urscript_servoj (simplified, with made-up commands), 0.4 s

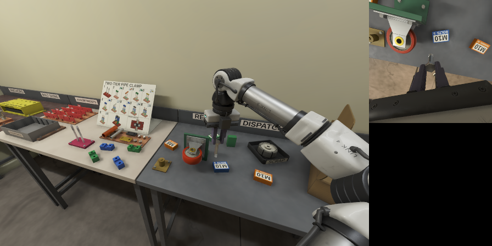R joints 69 110 -69 99 -66 106 28, 680 -119 203, 0 0 -100, 15 -99 0, 20. Torso joints 628. Base. Camera 261 1 515, 87 1 -49, 1 -100 0
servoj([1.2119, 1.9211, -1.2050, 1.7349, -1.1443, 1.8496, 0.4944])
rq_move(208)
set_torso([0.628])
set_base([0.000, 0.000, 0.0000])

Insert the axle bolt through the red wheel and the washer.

servoj([1.1629, 1.9245, -1.1821, 1.6954, -1.1461, 1.8877, 0.0900])
rq_move(254)
